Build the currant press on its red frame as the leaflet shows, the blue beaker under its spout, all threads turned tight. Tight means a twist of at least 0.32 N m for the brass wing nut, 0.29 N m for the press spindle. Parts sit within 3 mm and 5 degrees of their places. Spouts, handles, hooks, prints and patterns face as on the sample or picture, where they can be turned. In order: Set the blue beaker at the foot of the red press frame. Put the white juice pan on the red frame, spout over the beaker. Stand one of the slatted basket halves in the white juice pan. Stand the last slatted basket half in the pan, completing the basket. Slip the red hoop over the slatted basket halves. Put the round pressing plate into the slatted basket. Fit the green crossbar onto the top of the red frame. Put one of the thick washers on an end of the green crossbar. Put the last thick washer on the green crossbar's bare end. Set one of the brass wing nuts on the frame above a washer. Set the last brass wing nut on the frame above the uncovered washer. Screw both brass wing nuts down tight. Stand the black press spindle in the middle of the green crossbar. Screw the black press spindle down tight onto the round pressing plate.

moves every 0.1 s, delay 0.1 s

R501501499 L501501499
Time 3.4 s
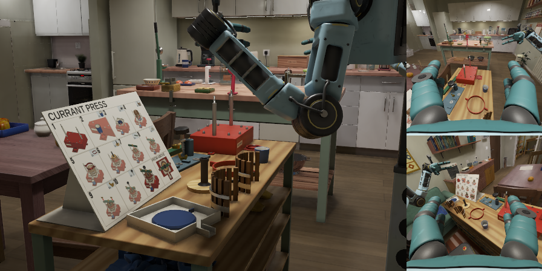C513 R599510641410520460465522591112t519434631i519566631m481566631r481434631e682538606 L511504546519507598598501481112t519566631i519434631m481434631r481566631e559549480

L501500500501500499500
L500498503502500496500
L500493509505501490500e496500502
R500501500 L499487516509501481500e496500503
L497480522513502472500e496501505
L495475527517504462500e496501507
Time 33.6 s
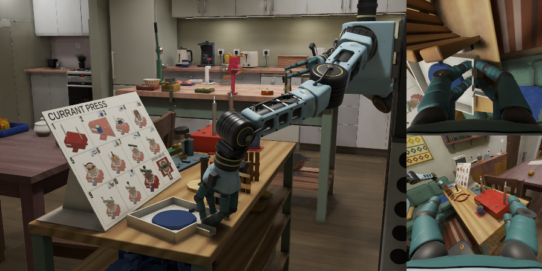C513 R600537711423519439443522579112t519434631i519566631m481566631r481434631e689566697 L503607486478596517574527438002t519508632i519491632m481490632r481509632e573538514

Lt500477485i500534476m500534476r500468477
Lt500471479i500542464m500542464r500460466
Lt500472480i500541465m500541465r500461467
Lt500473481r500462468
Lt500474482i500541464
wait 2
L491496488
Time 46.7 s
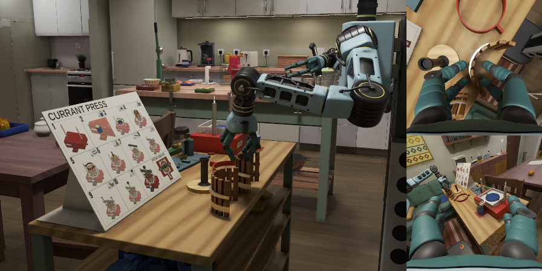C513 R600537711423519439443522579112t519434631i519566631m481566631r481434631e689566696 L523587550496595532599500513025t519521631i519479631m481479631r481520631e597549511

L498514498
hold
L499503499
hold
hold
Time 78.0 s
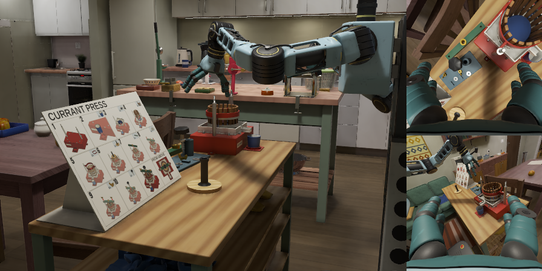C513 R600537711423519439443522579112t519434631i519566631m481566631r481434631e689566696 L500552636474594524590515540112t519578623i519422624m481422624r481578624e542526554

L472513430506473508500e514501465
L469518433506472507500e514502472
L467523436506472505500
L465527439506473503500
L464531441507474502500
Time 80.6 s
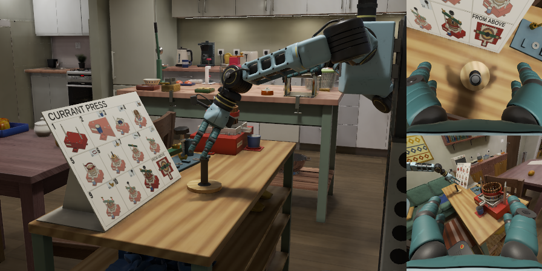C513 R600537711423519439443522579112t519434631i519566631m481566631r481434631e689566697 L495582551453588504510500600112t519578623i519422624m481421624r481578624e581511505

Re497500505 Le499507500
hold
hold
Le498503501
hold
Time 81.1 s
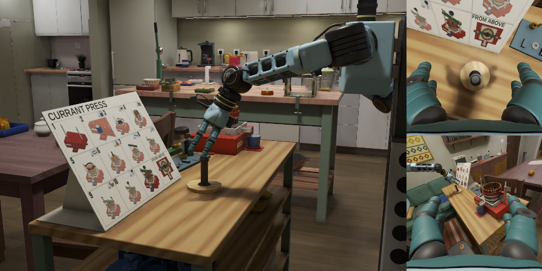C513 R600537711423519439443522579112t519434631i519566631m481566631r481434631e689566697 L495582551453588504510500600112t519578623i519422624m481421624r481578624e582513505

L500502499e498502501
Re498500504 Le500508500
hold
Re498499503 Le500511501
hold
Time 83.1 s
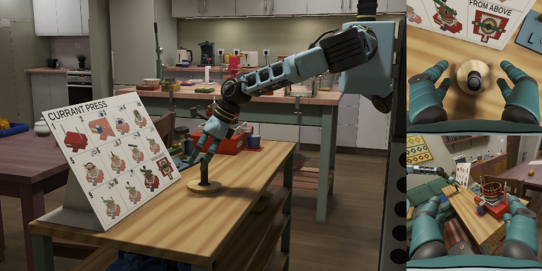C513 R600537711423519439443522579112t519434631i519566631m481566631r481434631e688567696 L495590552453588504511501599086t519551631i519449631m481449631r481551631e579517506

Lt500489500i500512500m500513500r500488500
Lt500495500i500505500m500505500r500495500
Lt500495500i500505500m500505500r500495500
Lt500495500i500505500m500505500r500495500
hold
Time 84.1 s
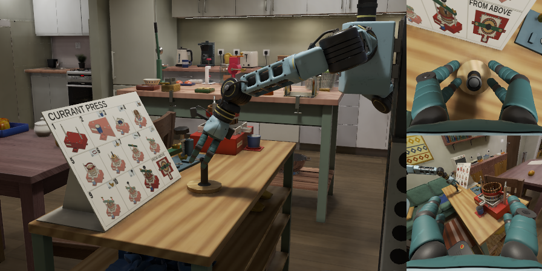C513 R600537711423519439443522579112t519434631i519566631m481566631r481434631e688567696 L495590552453588504511501599047t519531631i519468631m481469631r481533631e579516506

Lt500495500i500505500m500505500r500495500
Lt500494500i500505500m500505500r500495500
Lt500494500i500505500m500505500r500495500
Lt500494500i500505500m500505500r500494500
Lt500494500i500505500m500505500r500494500
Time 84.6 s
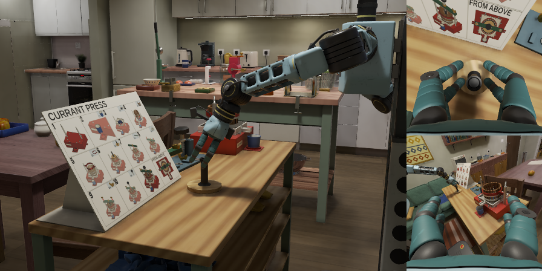C513 R600537711423519439443522579112t519434631i519566631m481566631r481434631e688567696 L495590552453588504511501599032t519522631i519475631m481475631r481526631e579516506

Lt500494500i500505500m500505500r500494500
Lt500494500i500505500m500505500r500494500
Lt500494500i500505500m500505500r500494500
Lt500494500i500505500m500505500r500494500
Lt500494500i500505500m500502500r500497500
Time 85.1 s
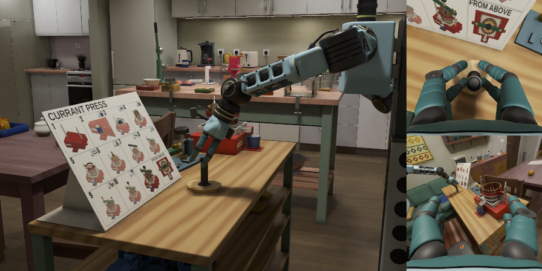C513 R600537711423519439443522579112t519434631i519566631m481566631r481434631e688567696 L495590552453588504511501599016t519513631i519482631m481482631r481518631e579516506

Lt500494500i500505500m500500499r500500499
Lt500494500i500505500r500500499
Li500505500
Li500505500
Li500505500m500500501
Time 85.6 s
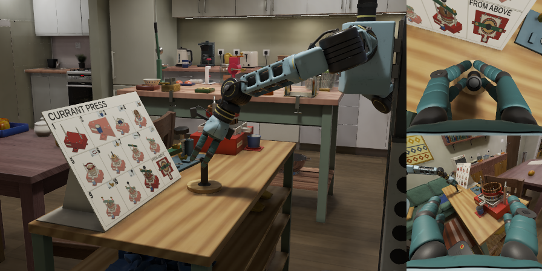C513 R600537711423519439443522579112t519434631i519566631m481566631r481434631e688567696 L495590552453588504511501599000t519505631i519489631m481481631r481518631e579516506

Li500505500
Li500506500m500499500
Lt500494497i500508496m500508497r500492497
Lt500492496i500509495m500510496r500489496
Lt500495498i500504497m500505499r500495499
Lr500496499
Lt500497499i500504498
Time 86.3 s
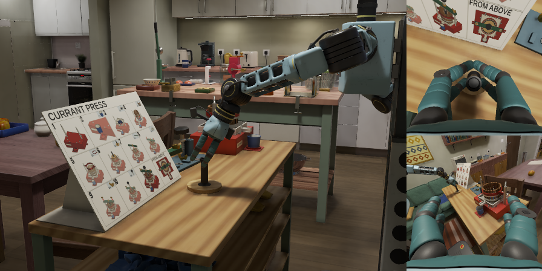C513 R600537711423519439443522579112t519434631i519566631m481566631r481434631e688567696 L495590552453588504511501599000t519504631i519492631m481482631r481517631e579516506

Li500504498
hold
hold
L498502499i500504498
Lt500498499
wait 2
L499493499
L500484499
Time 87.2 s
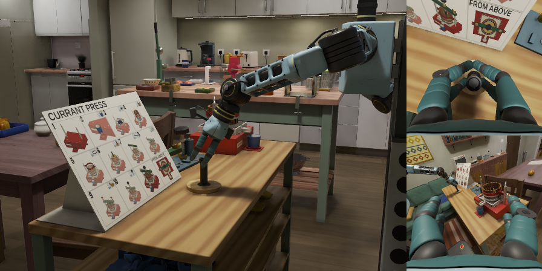C513 R600537711423519439443522579112t519434631i519566631m481566631r481434631e688567696 L495590552453588504511501599000t519504631i519491631m481482631r481517631e579516506

L500473499e506500496
L500467499e505497497
L499469499e502494498
L499476499e499495499
L499487499i500503498e497496500
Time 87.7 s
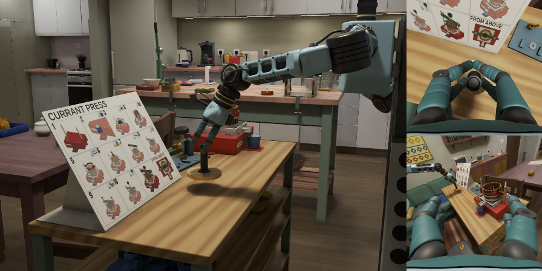C513 R600537711423519440443522579112t519434631i519566631m481566631r481434631e688566696 L495579552453588505511500599000t519504631i519491631m481482631r481517631e582517504

Le496496500
hold
hold
hold
hold
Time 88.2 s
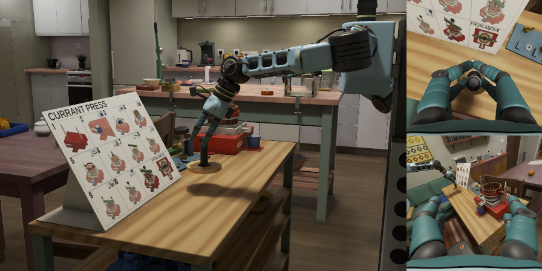C513 R600537711423519439443522579112t519434631i519566631m481566631r481434631e688567696 L495575552453588504511501599000t519504631i519491630m481482631r481517631e583517504

hold
L499500499i500504499
L495497500499502501500
L488490504496504502500
L480482510492506504500t500498499
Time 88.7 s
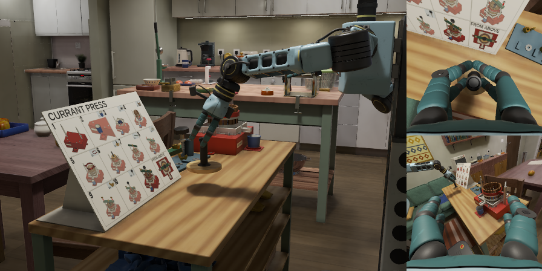C513 R600537711423519439443522579112t519434631i519566631m481566631r481434631e688567696 L495575552453588504511501599000t519504631i519491631m481482631r481517631e583517504

L472473519489508505500
Re499499505 L465466530486511507500e457481524
L461459546485514508500e449481533
L462456564486516509500e444484543
L467453582487518510500e442486553
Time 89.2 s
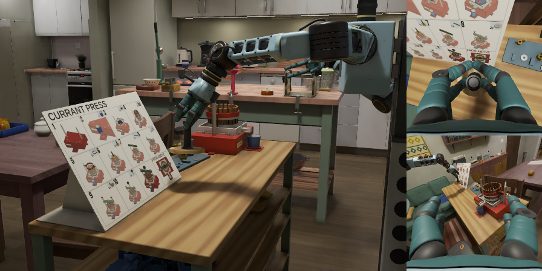C513 R600537711423519440443522579112t519434631i519566631m481566631r481434631e689566696 L482562562446584496524520595000t519504631i519491631m481482631r481517631e569511511

L476454599490519510500e442492564
L488458613493519509500e444496576
L503464622497519506500e450503585
L518470624501519503500e458510592
L532477622504519499500e468517596
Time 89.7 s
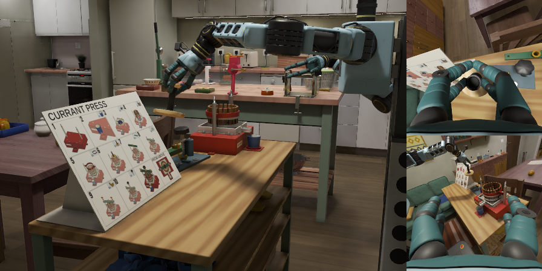C513 R600537711423519440443522579112t519434631i519566631m481566631r481434631e689566696 L472543607435576501545537581000t519504631i519491631m481482631r481517631e547509536

Re499498505 L544484614506517494500e480521599
L552490602507516491500e491524598
L556495589508514488500e502524594
L557500575508512486500e510521587
L555502562507511484500e516516580
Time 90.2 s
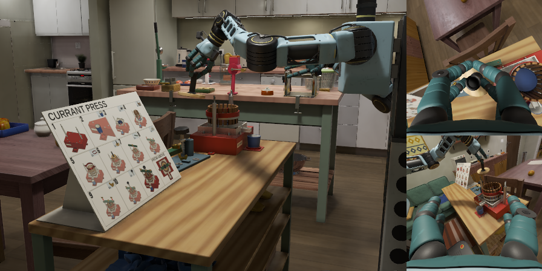C513 R600537711423519440443522579112t519434631i519566631m481566631r481434631e689566696 L491535658445580523567526569000t519504631i519491631m481482631r481517631e540520570

L550504549506509484500e520513571
L543504537505508486500t500499499e521509561
L534504525504506489500e519504550
L523503515502504493500e516499539
L513502506501502496500
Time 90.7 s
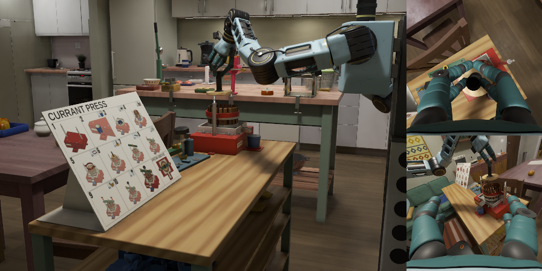C513 R600537711423519440443522579112t519434631i519566631m481566631r481434631e689566696 L513537681468588536580504560000t519504631i519491631m481482631r481517631e546529591

Lt500498499
hold
hold
hold
L501510498
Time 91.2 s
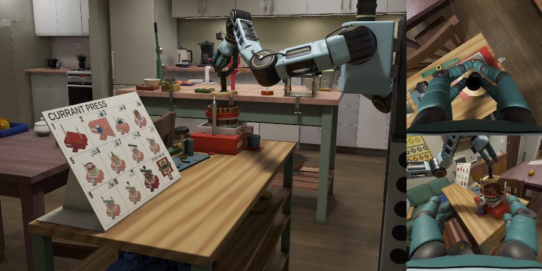C513 R600537711423519439443522579112t519434631i519566631m481566631r481434631e689566696 L516537683472588537581501559000t519504630i519491631m481482631r481517631e547531594

L501520498
L501527497
L501525497501500499500
L501517497
hold
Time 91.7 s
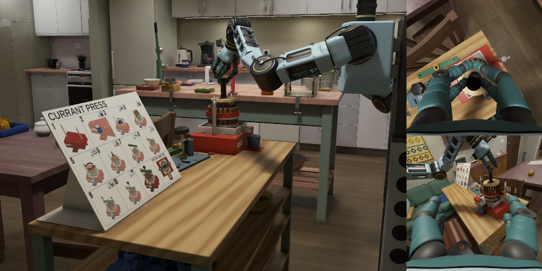C513 R600537711423519439443522579112t519434631i519566631m481566631r481434631e689566696 L516545683472588537581501559000t519504630i519491631m481482631r481517631e548535592

hold
hold
hold
hold
hold
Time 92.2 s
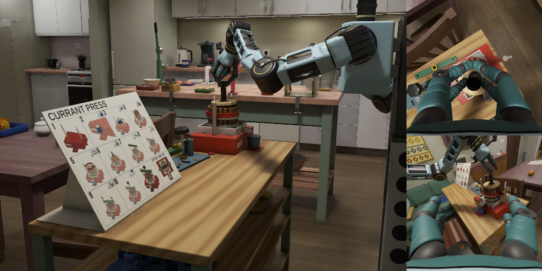C513 R600537711423519439443522579112t519434631i519566631m481566631r481434631e689566696 L516547683472588538581500559000t519504630i519491631m481482631r481517631e548536592

hold
L502505497499500502500
L502510496498500503500
L502519496498500503500
L501526497
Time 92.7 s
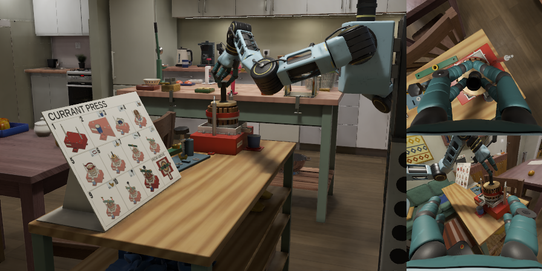C513 R600537711423519439443522579112t519434631i519566631m481566631r481434631e689566696 L516548683470588537581503559000t519504630i519491631m481482631r481517631e548537591

L501531498
L501534498
L501533498
L500532497
L501529497
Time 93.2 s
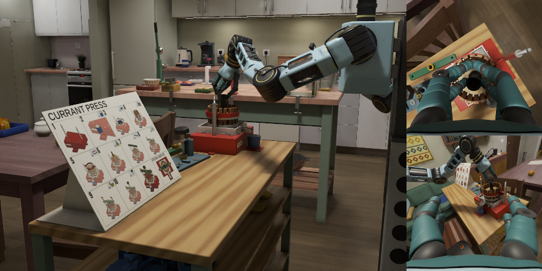C513 R600537711423519439443522579112t519434631i519566631m481566631r481434631e689566696 L516561683469588536581505559000t519504630i519491631m481482631r481517631e550543589

L501524498e505500514
L501515498e504496516
hold
hold
hold
